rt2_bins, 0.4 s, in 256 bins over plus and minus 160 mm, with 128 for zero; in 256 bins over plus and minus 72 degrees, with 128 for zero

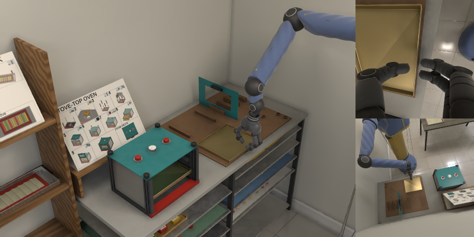R 675 -316 54, 16 -9 -98, -84 51 -18, 22, tips 0 -23 159, 15 21 160, -15 21 160. Base. Camera 594 1622 1440, 19 -82 -54, -98 -21 -2

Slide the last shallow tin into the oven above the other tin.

0 130 130 106 128 128 127 219 128 128 128 128 128 128 128 128 128 128 128 128
